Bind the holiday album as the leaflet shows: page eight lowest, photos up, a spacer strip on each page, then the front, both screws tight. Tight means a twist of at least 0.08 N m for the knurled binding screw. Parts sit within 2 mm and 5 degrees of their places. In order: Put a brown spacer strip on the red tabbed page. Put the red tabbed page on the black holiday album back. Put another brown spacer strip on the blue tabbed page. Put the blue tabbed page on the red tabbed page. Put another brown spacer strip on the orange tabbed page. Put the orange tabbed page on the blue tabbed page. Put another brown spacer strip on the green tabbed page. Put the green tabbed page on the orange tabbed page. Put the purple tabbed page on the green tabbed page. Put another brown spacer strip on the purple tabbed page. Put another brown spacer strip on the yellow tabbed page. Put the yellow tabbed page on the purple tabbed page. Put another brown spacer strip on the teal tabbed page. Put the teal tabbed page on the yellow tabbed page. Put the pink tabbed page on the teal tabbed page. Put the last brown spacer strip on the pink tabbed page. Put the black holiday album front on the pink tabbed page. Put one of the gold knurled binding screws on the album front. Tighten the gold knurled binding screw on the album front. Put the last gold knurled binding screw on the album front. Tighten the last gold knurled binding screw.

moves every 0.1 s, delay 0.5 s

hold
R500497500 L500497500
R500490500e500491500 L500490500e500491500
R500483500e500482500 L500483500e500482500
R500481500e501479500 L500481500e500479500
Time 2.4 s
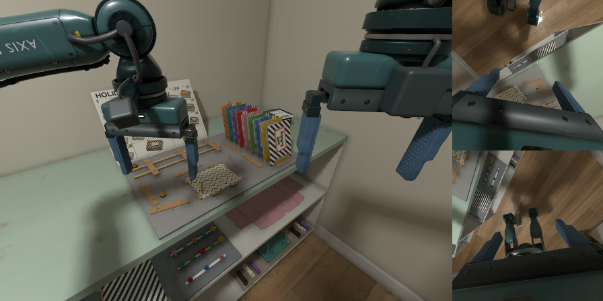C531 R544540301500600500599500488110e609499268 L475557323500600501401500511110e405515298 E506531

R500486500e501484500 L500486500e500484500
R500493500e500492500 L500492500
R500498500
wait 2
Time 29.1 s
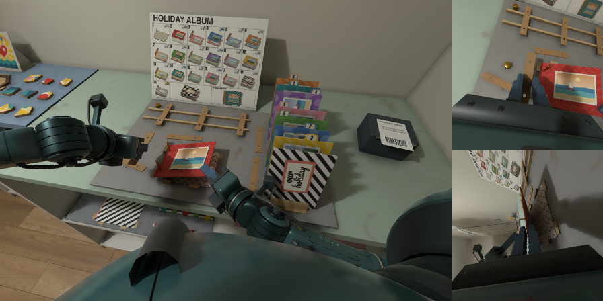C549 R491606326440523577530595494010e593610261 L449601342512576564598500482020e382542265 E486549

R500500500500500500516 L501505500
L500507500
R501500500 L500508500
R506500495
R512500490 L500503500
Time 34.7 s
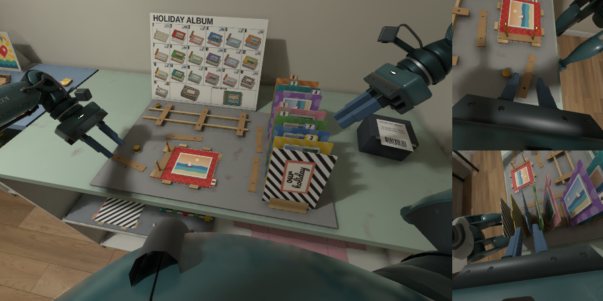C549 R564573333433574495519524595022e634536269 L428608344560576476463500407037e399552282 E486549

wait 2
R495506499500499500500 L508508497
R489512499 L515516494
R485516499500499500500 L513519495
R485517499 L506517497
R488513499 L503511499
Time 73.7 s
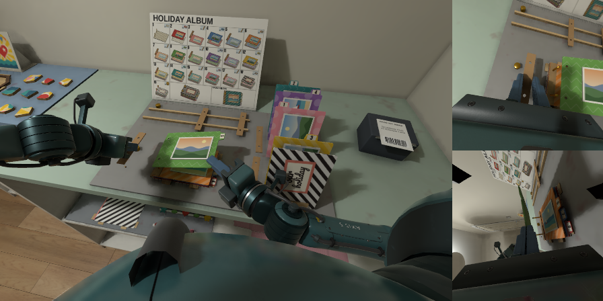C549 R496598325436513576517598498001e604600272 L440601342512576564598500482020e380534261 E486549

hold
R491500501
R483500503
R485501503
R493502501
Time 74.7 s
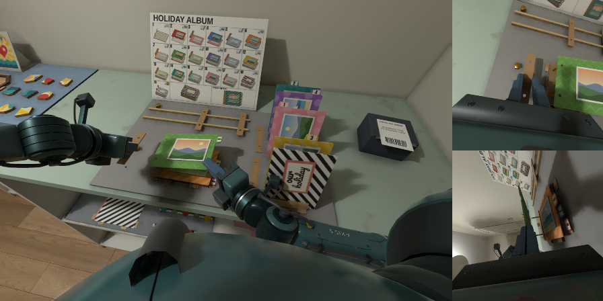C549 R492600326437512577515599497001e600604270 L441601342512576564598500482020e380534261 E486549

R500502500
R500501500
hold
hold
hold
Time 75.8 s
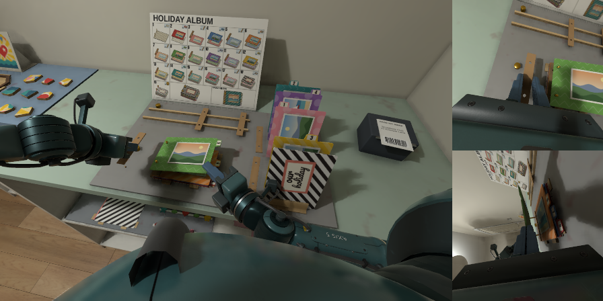C549 R492603326437512577515599497001e599605269 L440601342512576564598500482020e380534261 E486549

L514502499
R500500500500500500518 L507502500e505498506
L502503500
R501500500 L500504500
R504500498 L500507500
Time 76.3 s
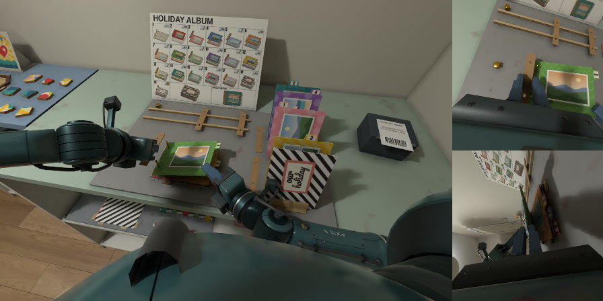C549 R491605326437517576521598496011e599604271 L456602342512574566598500482020e386538270 E486549

R508500496 L500508500
R511500495 L500505500
R512500494 L500502500
R508500496
hold
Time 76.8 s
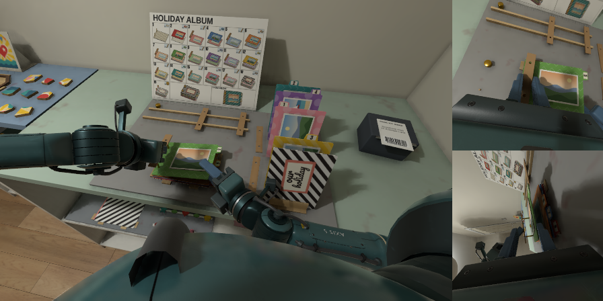C549 R492605326438517576522597496038e599604271 L460603341513574566598499482020e389539273 E486549

hold
R491483505501497495484e494496523 L500506499
R483466510503493490500e488491545 L500511499
R479458513504490487500e486483556 L500513500
R481455514504488486500e486474558 L500510500500500500512
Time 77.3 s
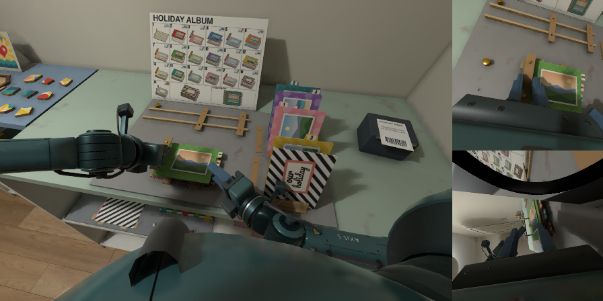C549 R496605324438517576522597496038e604602269 L460605342513574566598499482020e389540274 E486549

R487452516504487486500e492462557 L500505500
R495452517503486487500 L500500500
R508455516503485487500 L500491500
R520459513503485488500 L499482499
R527466513504485489500 L499477498
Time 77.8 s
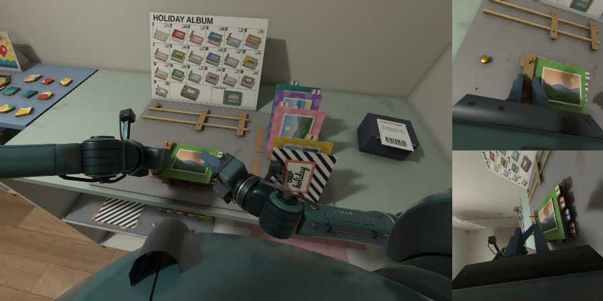C549 R491594327434522572534594502022e600598284 L460609341513574566598499482020e389543274 E486549

R529475514505484490500 L501476499500500500505
R532483516505484491500 L506482511
R535488517505485492500 L513489524499500500500e516488517
R536493518506485492500 L519497534e525492525
R537496517507484493500 L522501541499500501500
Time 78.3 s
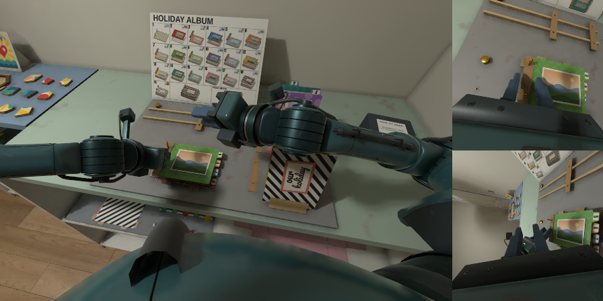C549 R492569336425535555553582520022e605571305 L460607341513574566598500482032e389541273 E486549

R538499517507484493500 L524505544
R540502517507484492500 L525508546499500500500
R541504516507483492500 L525510546
R541505516507483492500 L524511544499500500500e540509521
R542506516507483492500 L520510538e538508518
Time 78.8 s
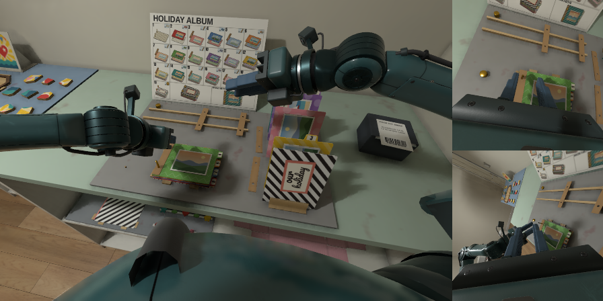C549 R510560345418544538557569543022e622551295 L464599350513575565598499482037e394536279 E486549

R542507516507484492500 L516509529
R542509516508484491500 L509506518
R541510515508484490500 L504503508500501500500
R539511514507485490500 L501501503
R537513513506486490500
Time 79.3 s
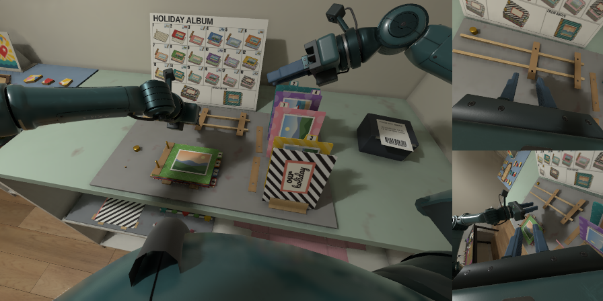C549 R532560354417552519549555568022e626548289 L478603374512576563598499482037e415540293 E486549

R534514512506487491500
R530515510506489491500
R524514508505491492500
R518512506503493494500
R511508504502495496500
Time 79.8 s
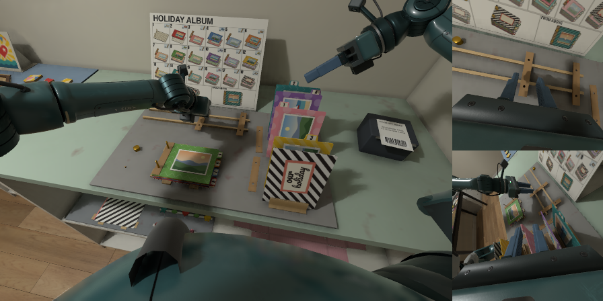C549 R555565363422563503534537586022e623550294 L483606383513577563598500481037e425543297 E486549

R505504502
hold
hold
hold
R495506501e500499501 L501509507500499500500
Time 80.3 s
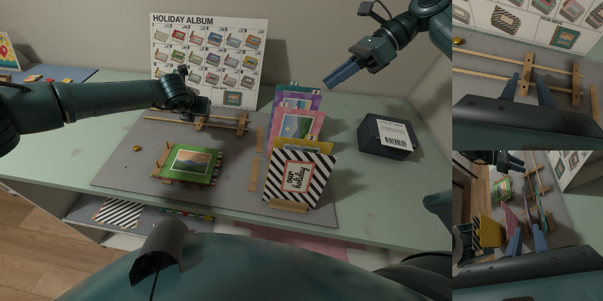C549 R570572367432573495520525595022e619551299 L482606383513577563598499481037e425543297 E486549

R490512501500499500500e499501501 L502517514
R486517500 L503520512
R485518499 L501516507
R488513499 L500511502
R493508499 L500505501
R497504499
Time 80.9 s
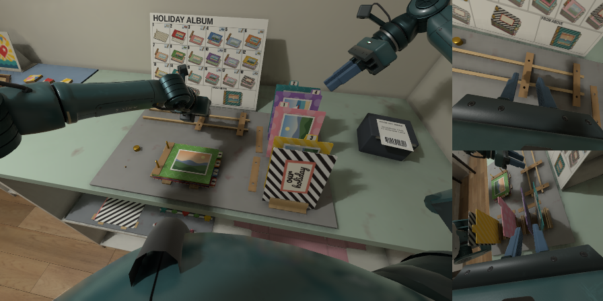C549 R570573368433574494519524595022e618551300 L482607384512577563598499482037e426544297 E486549

R499501500
hold
R500500500500500500478 L500500500500500500463
hold
hold
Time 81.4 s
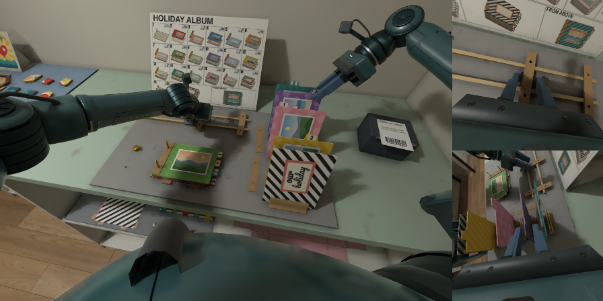C549 R564581368433574494518524595022e618553300 L483614388512577563598499482037e431549298 E486549

hold
hold
hold
hold
hold
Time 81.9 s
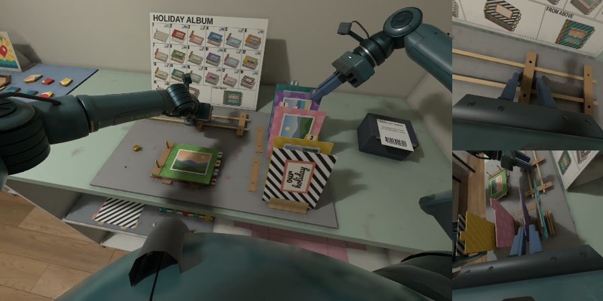C549 R564581368433574494518524595004e618553300 L483614388512577563598500482037e431549298 E486549

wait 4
R500495502 L500494500
R500490503 L498486498
R500479505 L489480489
R498471507 L479478479499500500500
R485475506500502502500 L471479470
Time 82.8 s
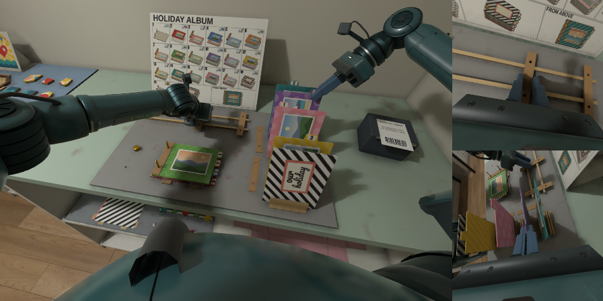C549 R564581368433574494518524595001e618553300 L483614388512577563598499482020e431549298 E486549

R471482503498504503500 L467479465e456477481
R461488500497507505500e496500504 L464482462499500500500
R455492498497508507500 L463486461498500500500
R453494494496510508500 L463492461
R453497491495511509500 L463499460
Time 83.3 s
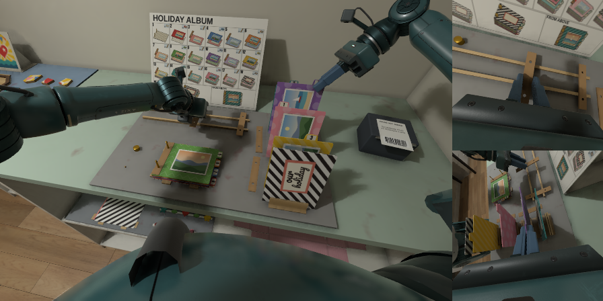C549 R563574370433574494518524595001e616551302 L479607383512577563598500482020e422544296 E486549

R455497488494511509500 L462503460500500500500
R459497484493512510500 L464505461501500500500
R465496481492513510500 L469506466
R470496480492513510500e510500489 L476506473e480501470
R475495480492514510500 L485504484
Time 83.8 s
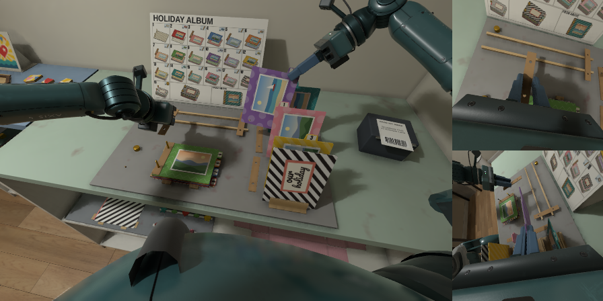C549 R543567369426567499527532591001e613552305 L460598363512578562598499482020e398534282 E486549

R478494479492514509500 L493502493
R481493478492514509500
R482493478492515509500 L499501499
R482493479492516508500
R481493480493516508500
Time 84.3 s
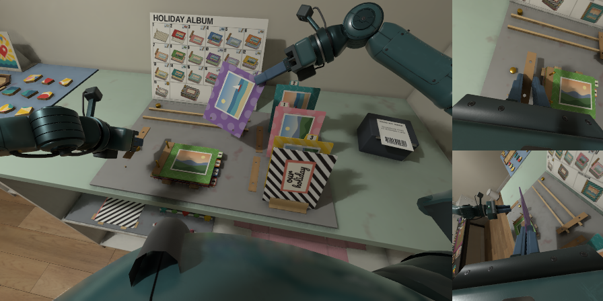C549 R521565361416554509540549578001e616555302 L442600344512577563598500482020e381536263 E486549

R480494480493515508500
R479496481494515508500e494512506
R477500483494515509500e486524511
R475504486495516509500
R472510489496516510500
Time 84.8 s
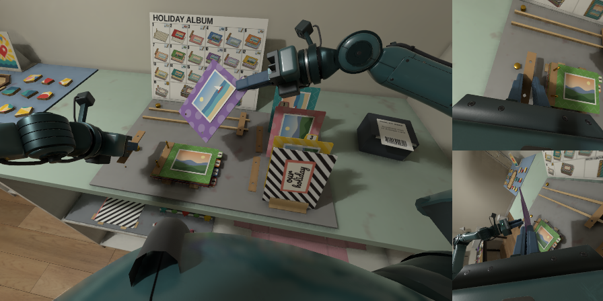C549 R510562349413542527550566556001e621553296 L440600342512577563598500482020e380536260 E486549

R469517490496516512500
R472526489497516513500
R478533487497515513500
R491538484496514513500e477556465
R503541483495513513500e493544453
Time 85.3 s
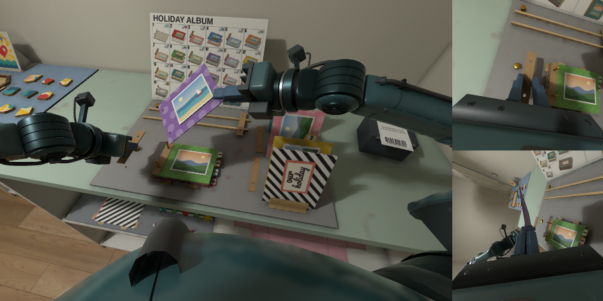C549 R498562339418534546552579534001e615561301 L440601342512577563598500482020e380536260 E486549

R514541485494512513500e508532445
R521541487493510514500e517521441
R523537490494508512500e520510446
R521529493496505510500e517503457
R514518496497503507500e510500473
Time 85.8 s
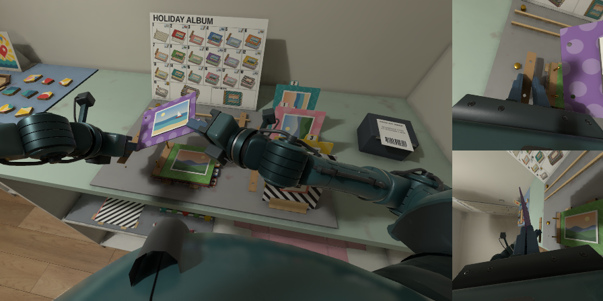C549 R486577332428520566539591514001e595593296 L440601342512577563598500482020e380536260 E486549

R507508498498502503500
R502502500
hold
hold
R500500500
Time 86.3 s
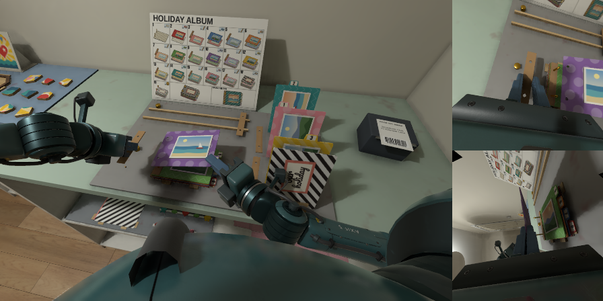C549 R495597326436512576518598499001e603603268 L440601342512577563598500482020e380536260 E486549

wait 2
R491501502
R483501504
R485501503 L500500500
R493502501
R498503500
R499505500
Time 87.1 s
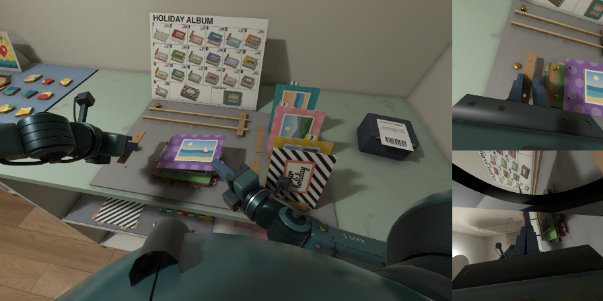C549 R497599325437512576515599497001e604603264 L440601342512577563598500482020e380536260 E486549

R500507500
R500507500
R500505500
hold
R500501500
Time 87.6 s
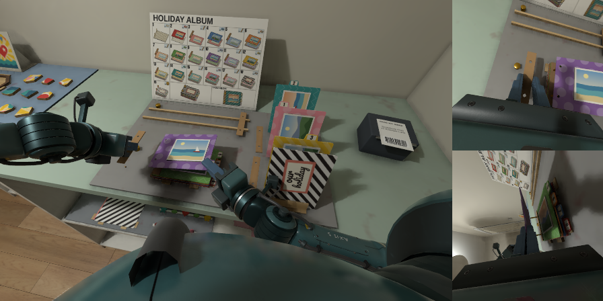C549 R492600326437512576515599497001e598607266 L440601342512577563598500482020e380536260 E486549

hold
hold
hold
hold
hold
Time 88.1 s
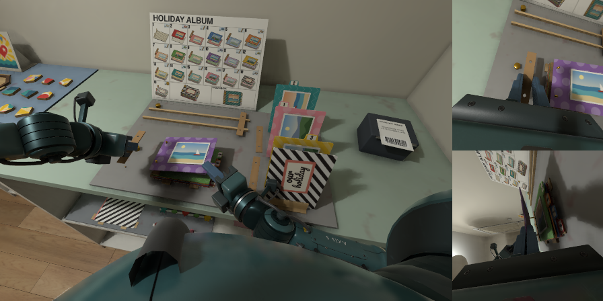C549 R492603326437512576515599497001e598607264 L440601342512577563598500482020e380536260 E486549

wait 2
R500501500500500499500 L511501499
R500503500500500498500 L523502499
R499504500499500497500 L532503499
R499504500499500496511 L534503499e516502524
Re500498507 L530504498
R500501500500500499519 L523503498501501500500
L514502499
R500500500500500500513 L507502500500500500500
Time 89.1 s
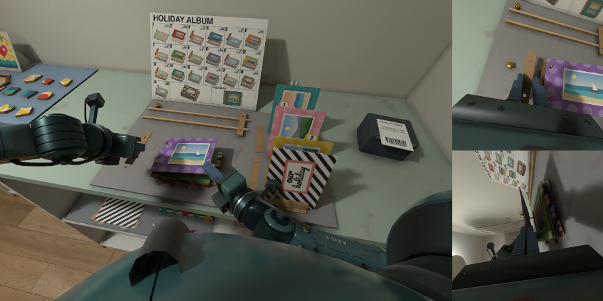C549 R492604326437514577517598497001e598607264 L447601342512577563598500482020e382536264 E486549

L503503500
R501500500 L501505500
R506500495 L500507500
R511500490 L500507500
R516500485 L500505500
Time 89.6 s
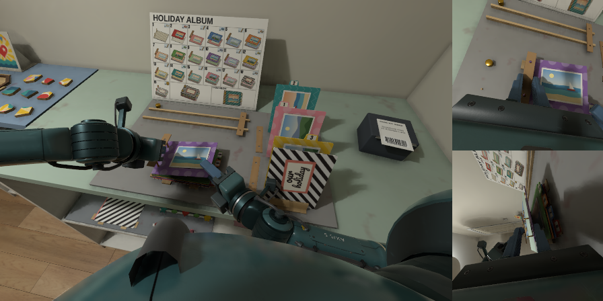C549 R491605326438516576520598496031e598606266 L459603341512576563598500481020e389538273 E486549

R518500484
R512500489
hold
hold
hold
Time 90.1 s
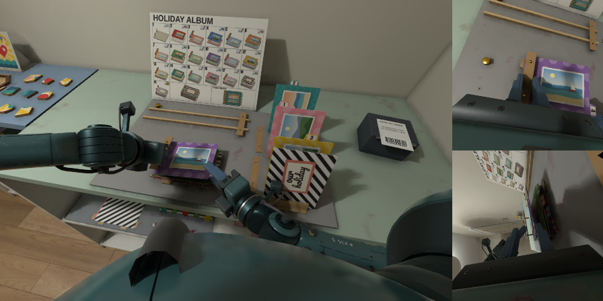C549 R495605323438516576520598496034e600605264 L460606341512577563598500481020e389540274 E486549

L500500500
hold
R498498501500499499488 L500501500
R491491502502497497500 L500504500
R483483505504493494500e492499531 L500508500
R476474507505490491500e488495547 L500508500
R473468509506488489500e485490555 L500507500500500500512
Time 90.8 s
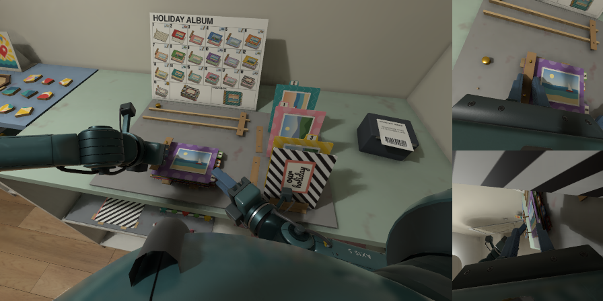C549 R499605320438516576520598496034e605603259 L460606341512577563598500481020e389541274 E486549

R474464510506486489500e485483559
R478461511506486489500e488473560 L500500499
R488460513506485489500 L499491499
R497460514505485488500 L499483499
R510460512503485488500e506468524 L500480498e498485497
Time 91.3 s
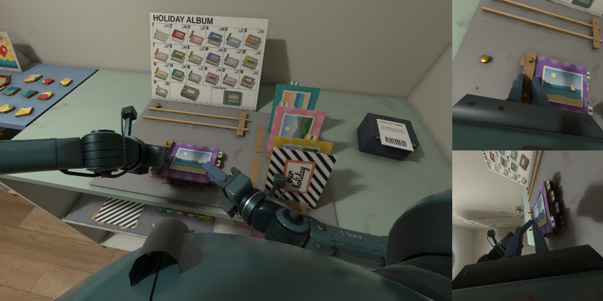C549 R492598322432518571528596503022e602602272 L460609341512577563598500481020e390542274 E486549

R521462510503485488500e532433518 L502480500500500500505
R530470505504484489500e548415506 L510484505
R538476506505484489500 L520489512
R540486502505485491500 L529496517
R539492501506486492500 L534499520
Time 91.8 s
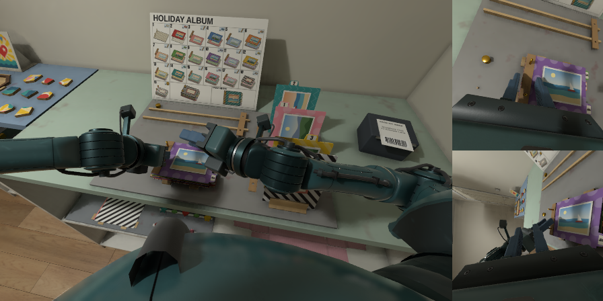C549 R484577328421526555545586523022e599585301 L460606341512577563598500481032e389541274 E486549

R541497499507485492500 L538501523e535501528
R542500497508485492500 L541502526
R543502495508485492500 L544504528
R544504494508485492500 L546506528
R544506494508484491500 L546507529501500500500e548509520
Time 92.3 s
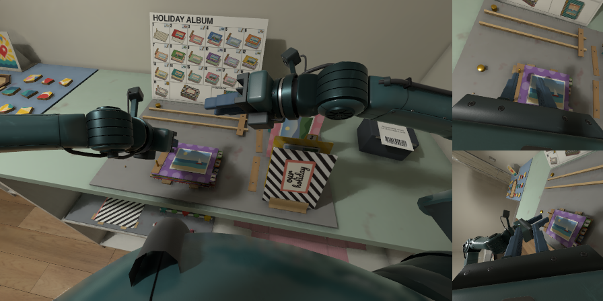C549 R500562331415539535552574544022e619553299 L467599345512577563598500481037e395536280 E486549

R543507494508484490500 L546507529e550508517
R542509494508485490500 L543507528
R541509493507485490500 L540507526
R540511493507485490500 L534506521
R538512494507485490500 L526505517
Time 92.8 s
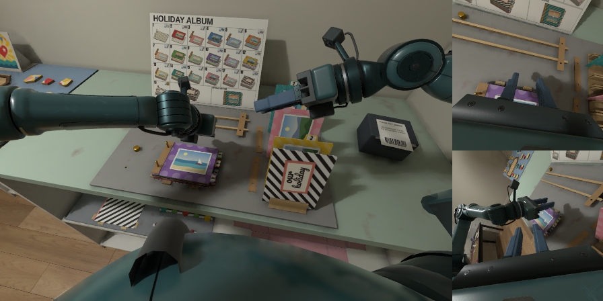C549 R523562330414548519547558566022e631542278 L490601359512577563598500482037e417540294 E486549

R535513495506486489500 L516503511
R531513495506487489500 L507501506
R526512496505489491500 L502501502
R520510497504491493500
R513507498502494496500 L500500500
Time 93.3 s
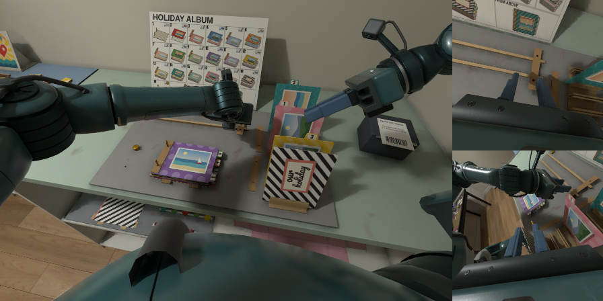C549 R545565327421561504535539585022e635536266 L512604373512577563598500482037e443545300 E486549

R506504499501497498500
R502502500
R500500500500500499500
hold
hold
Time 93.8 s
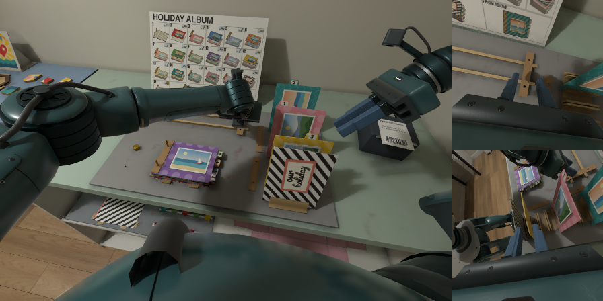C549 R561571324433574495520525595022e635535262 L517605376512577563598500482037e450547300 E486549

R493504497500500501500 L501509508
R486508495 L502517514
R483513496500500501500 L503520512
R484515497 L501516507
R488513498 L500511503
